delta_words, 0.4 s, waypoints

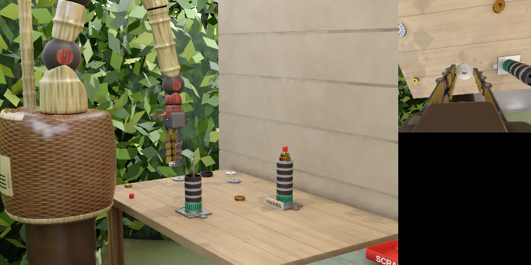R -95 427 2131, 0 100 1, 47 1 -88, 45. Base. Camera 581, 0 15 99, 100 1 0

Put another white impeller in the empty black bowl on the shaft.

R right 44 up 75 near 120 ccw 3 close 3 B500500500
